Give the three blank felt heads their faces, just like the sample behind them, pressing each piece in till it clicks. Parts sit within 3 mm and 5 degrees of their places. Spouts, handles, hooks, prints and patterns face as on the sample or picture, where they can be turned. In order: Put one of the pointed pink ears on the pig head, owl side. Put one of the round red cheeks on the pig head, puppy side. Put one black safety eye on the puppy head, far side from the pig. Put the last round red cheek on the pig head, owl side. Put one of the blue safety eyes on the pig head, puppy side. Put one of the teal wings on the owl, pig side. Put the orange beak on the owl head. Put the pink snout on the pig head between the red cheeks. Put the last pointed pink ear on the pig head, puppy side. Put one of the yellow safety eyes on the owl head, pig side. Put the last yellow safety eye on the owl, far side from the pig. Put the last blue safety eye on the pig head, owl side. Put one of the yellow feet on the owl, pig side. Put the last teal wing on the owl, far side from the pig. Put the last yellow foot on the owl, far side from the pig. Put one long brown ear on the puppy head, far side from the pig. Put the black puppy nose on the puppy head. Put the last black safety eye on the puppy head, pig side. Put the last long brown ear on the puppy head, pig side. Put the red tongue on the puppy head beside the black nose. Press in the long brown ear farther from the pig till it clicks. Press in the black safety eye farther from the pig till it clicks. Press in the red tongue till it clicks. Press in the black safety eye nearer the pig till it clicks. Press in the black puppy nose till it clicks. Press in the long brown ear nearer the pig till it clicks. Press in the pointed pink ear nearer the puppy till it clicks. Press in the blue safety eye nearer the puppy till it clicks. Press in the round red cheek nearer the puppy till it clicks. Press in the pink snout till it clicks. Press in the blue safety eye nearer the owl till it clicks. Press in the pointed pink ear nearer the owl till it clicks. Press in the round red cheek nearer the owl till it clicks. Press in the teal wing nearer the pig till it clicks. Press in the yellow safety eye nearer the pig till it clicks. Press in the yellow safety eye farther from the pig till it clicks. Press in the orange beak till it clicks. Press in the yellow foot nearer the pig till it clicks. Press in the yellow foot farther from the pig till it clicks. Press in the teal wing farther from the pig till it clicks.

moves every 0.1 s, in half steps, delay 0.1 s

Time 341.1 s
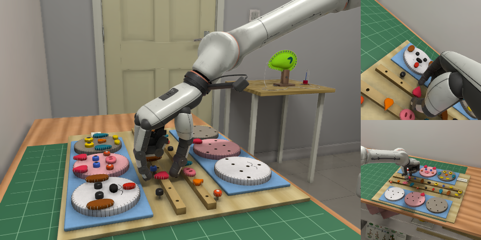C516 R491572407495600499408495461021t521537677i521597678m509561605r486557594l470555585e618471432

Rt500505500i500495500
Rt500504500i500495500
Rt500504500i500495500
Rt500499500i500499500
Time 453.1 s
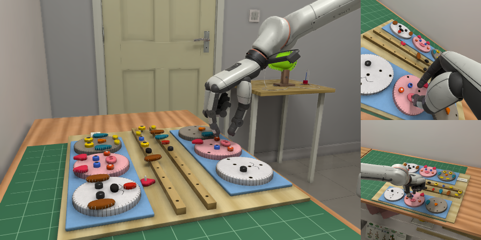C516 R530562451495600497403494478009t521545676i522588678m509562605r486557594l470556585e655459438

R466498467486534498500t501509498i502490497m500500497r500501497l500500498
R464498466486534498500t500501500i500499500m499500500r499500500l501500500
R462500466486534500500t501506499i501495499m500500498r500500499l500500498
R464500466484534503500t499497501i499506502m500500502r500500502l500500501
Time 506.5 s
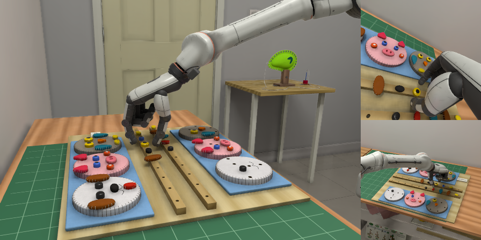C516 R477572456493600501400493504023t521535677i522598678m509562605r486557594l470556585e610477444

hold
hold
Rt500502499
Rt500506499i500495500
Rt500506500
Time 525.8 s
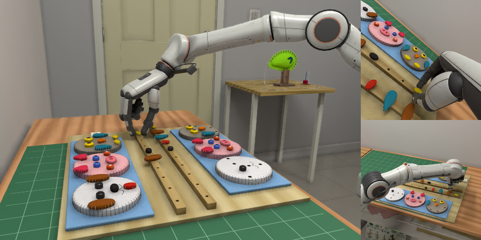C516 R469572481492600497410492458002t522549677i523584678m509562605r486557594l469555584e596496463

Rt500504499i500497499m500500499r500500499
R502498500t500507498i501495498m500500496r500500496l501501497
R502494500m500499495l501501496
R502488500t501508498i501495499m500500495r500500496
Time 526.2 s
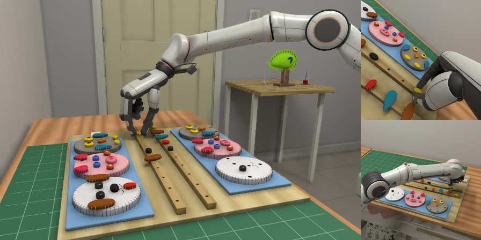C516 R469572481492600497410492458000t521550677i523582678m509562602r486557591l470556582e596496463

R502476500m500500495r500500496l501501496
R502468500m500500496r500500496
R516460499m500500496r500501496l501501497
R541458501500504500500m500500496r500501496l500501497
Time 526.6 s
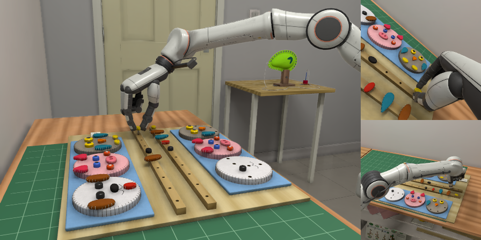C516 R470566481492600497410492458000t521551677i523582678m509562597r486557586l470557578e598494463

R565464503500506500500
R586480505500506500500m500501496r499501497l500501497
R599496507500506498500
R605498506500508498500
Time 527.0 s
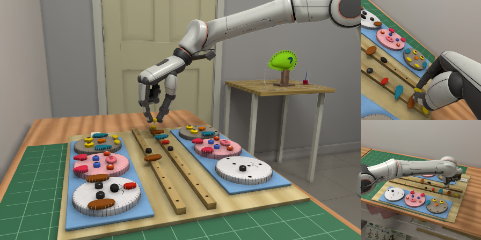C516 R487562482491600498408491463000t521552677i523582678m509563592r486558582l470558574e613478459

R607498506500508498500r500502499
R605498506500506498500
R605500506499506496500
R607500506499506496500
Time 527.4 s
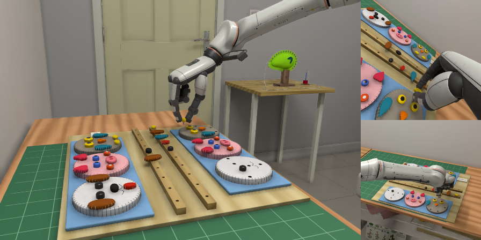C516 R507562484490599498406490468000t521552676i523582678m509563592r486560582l470558574e626469455

R596500506499506496500
R582504506499506496500
R560508504499504496500
R535514502
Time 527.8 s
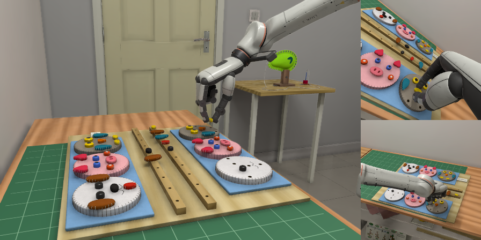C516 R528563485490600498404490473000t521552676i523582678m509563592r486560582l470558574e644462448

R514512500
R504506499
hold
hold
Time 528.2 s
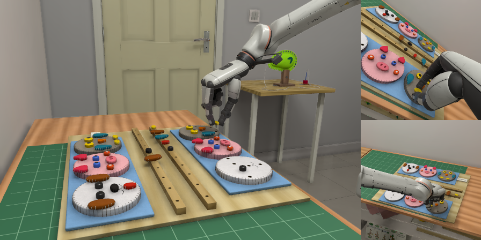C516 R530565485492600498404491473000t521551677i523583678m509563592r486560582l470558574e644462448

hold
hold
R502506500
R502514500
R502514500
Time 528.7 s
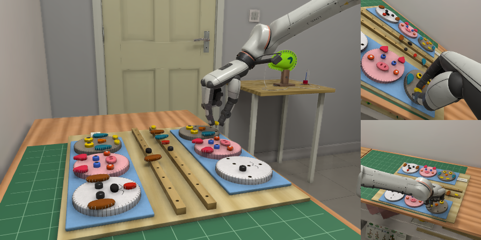C516 R530565485492600498404492473000t521551677i523583678m509563592r486560582l470558574e644462449

R500508500
R500508500
R500508500t502506499
hold
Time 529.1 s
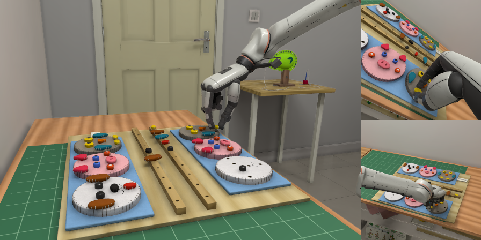C516 R530568485492600498404492473001t521551677i523583678m509563592r486560582l470558574e643462449

hold
R502498500
hold
Rt501505498i500495498
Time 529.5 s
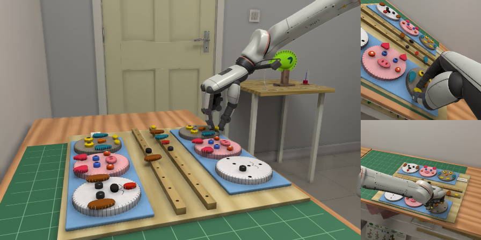C516 R530569485492600498404492473001t522551677i523583678m509563592r486560582l470558574e643462450

Rt500502499i500498499
Rt500499500i500501500
Rt500499500i500502500
Rt500498500i500502500
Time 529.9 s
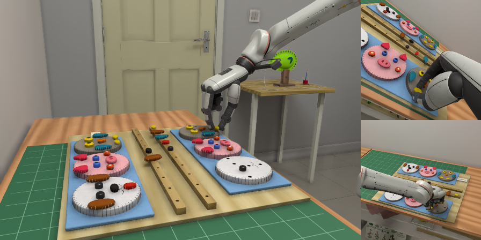C516 R530569485492600498404492473003t522550677i523584678m509563592r486560582l470558574e643462450

Rt500498500i500503500
Rt500496500i499504500
Ri499502500m500500503r500499503l500499502
Rt500498500m500497506r500498506l500498505
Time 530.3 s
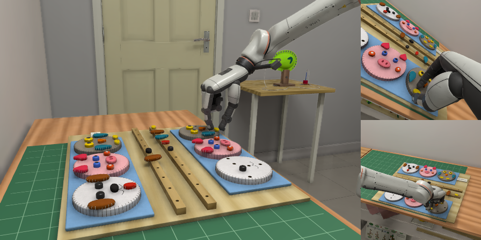C516 R530569485492600498404492473006t522547677i523587678m509563592r486560582l470558574e643462450

Ri500499500m500497507r500499505
Rt500501500m500497506
Rm500500503r500500503l500500502
Rm500500503l500500502
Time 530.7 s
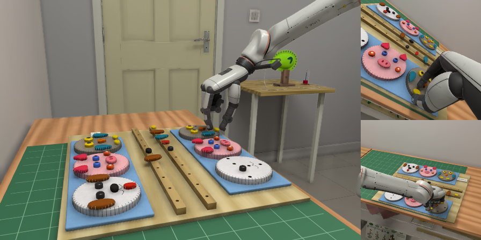C516 R530569485492600498404492473007t522546677i522587678m509559599r486558587l469556579e643462450

R500496500t500498500i500502500m500500503r500500503l501500502
R498482498t500492500i499507500m500500503r500500503l501500502
R489470496t500487500i499513500m499501502r500500503l501500502
R459468487502494500500t500488500i499512500m499501502r500500503l500500502
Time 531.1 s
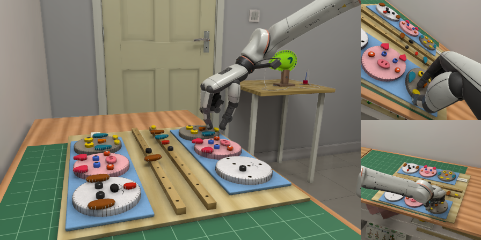C516 R529566485492600498404492473013t522542677i522591678m509560603r486558591l470556582e643462449

R425476478502486498500m499502502r500499502l500500502
R404486472502482498500l500499502
R397494469500480498500m500501501
R401498470500482498500l501499501
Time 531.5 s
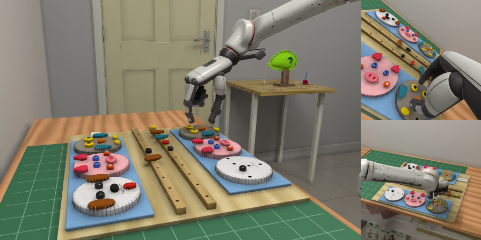C516 R512562480494600498408494462028t521532677i521601678m509561605r486557593l469556584e628468454

R404500472500482500500
R412500475500482502500
R433504479500486502500
R457506487500492502500
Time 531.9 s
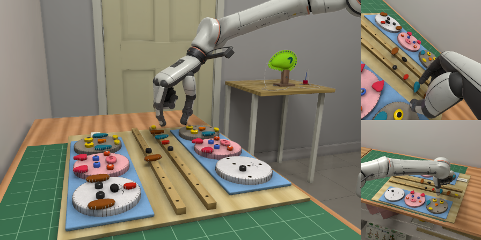C516 R494562475497600498413497451029t521532677i521602678m509561605r486557594l470555585e614477457

R479510494
R491506497
hold
R502496500
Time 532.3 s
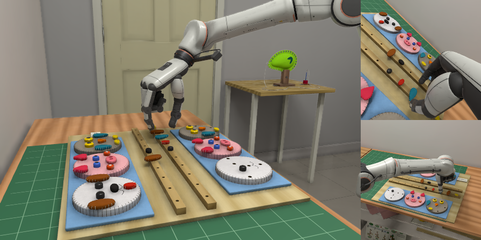C516 R487565473497600498415496448029t521532677i521602678m509561605r486557594l470555585e608482458

hold
hold
hold
R502508500500504500500
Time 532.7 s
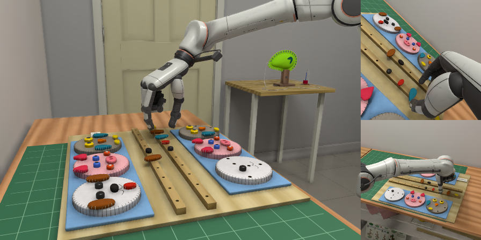C516 R487564473496600498415496448029t521532677i521602678m509561605r486557594l470555585e609481458

R504516499500508500500
R504524497500508500500
R502526500
R502524500500502502500
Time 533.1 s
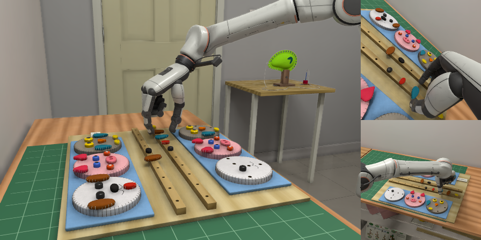C516 R487569473497600498412496452029t521532677i521602678m509561605r486557594l470555585e609481458

R502518500
R502508500
hold
hold
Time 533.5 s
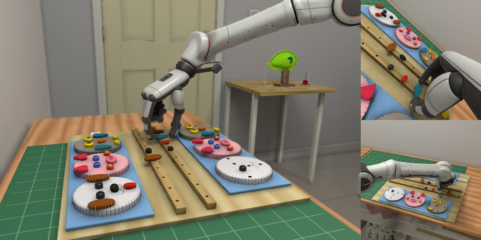C516 R487572473496600498412496453029t521532677i521602678m509561605r486557594l470555585e609481458

hold
Rt500507500i500494500
hold
Ri500494500
Rt500502499i500497499
Rt500506498i500494498m500500498r500500498l500501498
Rt500507498i500493498m500500495r500500496l501500496
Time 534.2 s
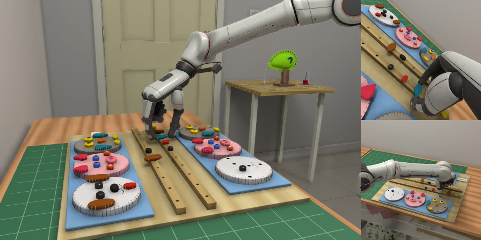C516 R487572473496600498412496453023t522536677i522598678m509561605r486557594l470555585e609481458

R502494500r500500496l501501496
R502488500i501494499m500500495r500500496l501501496
R502476500m500500496r500500496l501501496
R502468500m500500496r500500496l500501497
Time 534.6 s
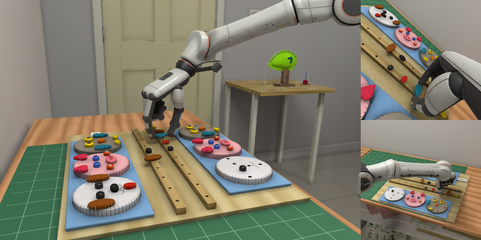C516 R487571473496600498412496453020t521537676i522596678m509562599r486557589l470556580e609481458

R512462508500502500500m500500496r499501496l500501497
R529460525500504500500m500500496r499501496l500501497
R548466544500508500500
R566482562500512500500t501505499m500501497r500502498l500501498
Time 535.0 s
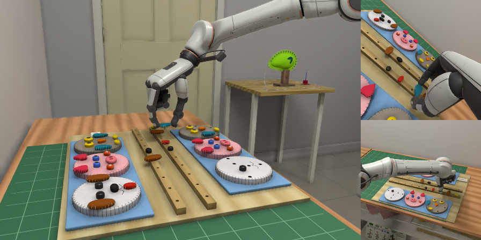C516 R493563479495600499410495456019t521538676i522596678m509562594r486557583l470558575e615476458

R573494569500514498500
R575498570500514498500
R568500565500512500500r499502499
R558504555500512500500
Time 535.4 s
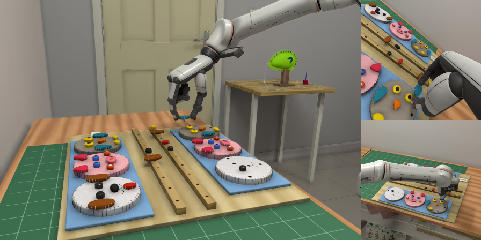C516 R507562492495600499407495464019t522538676i522596678m509563592r486559582l469559574e623472459

R543508537502508498500
R524512520
R512510508
R505504503500500498500
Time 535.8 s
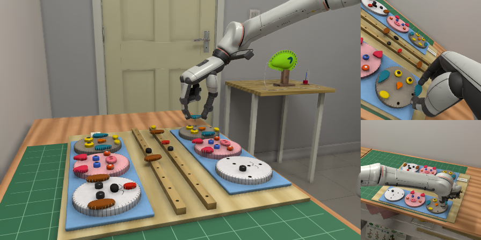C516 R515565500495600499405495469019t522539676i522595678m509563592r485560582l469559574e628470460

hold
hold
hold
R502508498
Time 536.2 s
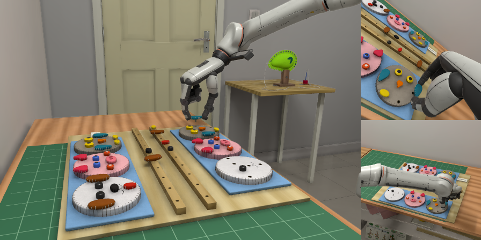C516 R515565500496600499405495469021t522538676i522596678m509563592r485560582l469559574e628470460

R502514498500502500500
R502514498
R502508498
R502508498
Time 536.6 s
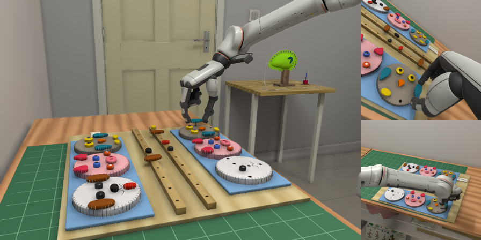C516 R515567500496600499405496470022t522537676i522597678m509563592r485560582l469559574e628470460

R502506500
hold
R502500500
hold
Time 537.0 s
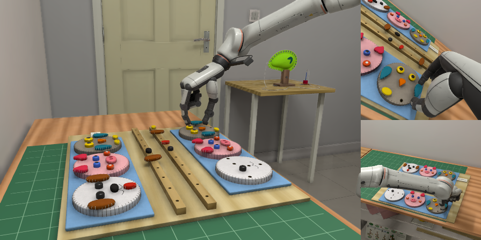C516 R515569500496600499405496470022t522536676i522597678m509563592r485560582l469559574e627470461

hold
Rt500505499i500495499
Rt500502500i500498500
Rt500499500i500501500
Rt500499500i500501500
Rt500498500i500502500
Rt500498500i500502500
hold
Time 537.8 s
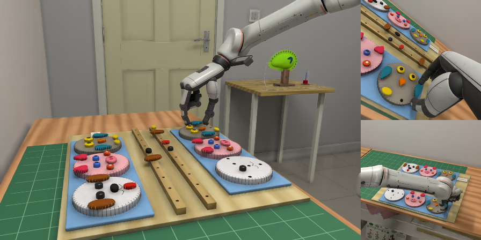C516 R515569500496600499405496470026t521534677i521600678m509563592r485560582l469559574e627470461

Rt500498500m500499504r500499502l500499502
Rm500499508r500497505
Rm500500509r500499504l501496505
Rm500500508r501496505l501498505
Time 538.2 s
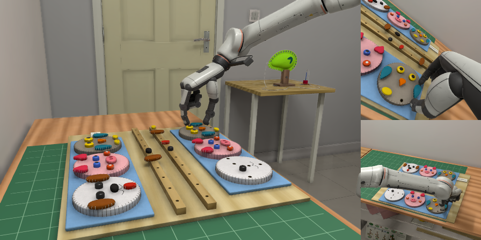C516 R515569500496600499405496470028t521533677i521601678m509562595r485559584l469558576e627470461

Rm500499505r501497505l501499503
Rm500500503r500498505l501500502
R500496498t500503500i500496500m500501503r500501505l501500505
R500484498t500509500i500491500
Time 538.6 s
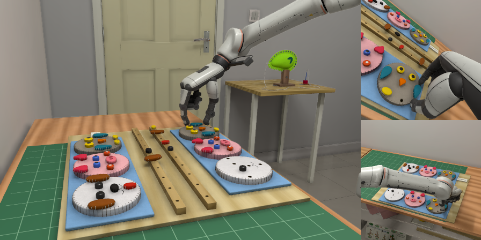C516 R515569500496600499405496470028t521532677i521601678m509561604r486555591l470556581e627470461

R494474499t500512500i500487500
R469468497500506502500t500511500i500489500
R440470494500512502500t501507498i501491498m500500499r499501499l500500499
R420480494500514502500t500499500i500497500m499500500r499500500l500499500
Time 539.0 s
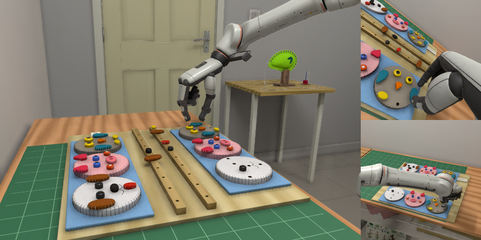C516 R512564499495600499404495472012t521543677i522590678m509562605r486557594l470556585e627470460

R412492493501516504500t500500499i500498500l500499500
R410498493501516504500t501511498i502488497m500500498r500500498l500500498
R414500495501514506500t500500501i500501500m500500501r500501500l500501500
R428502494501514506500t500501500i500498499m500499500
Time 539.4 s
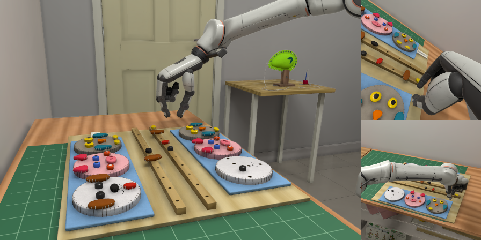C516 R491562498495600499401494484000t522550675i523580676m509562604r486557592l469555584e613479462

R444506495501512506500t499495502i499508502m500500501r500500502
R467508496i499504501
R484510499501502504500
hold
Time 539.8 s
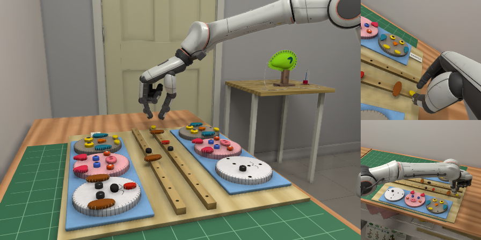C516 R480564498493600500401493490006t521546677i523585678m509562605r486557594l469556585e608483462

hold
hold
hold
R502510500500502500500
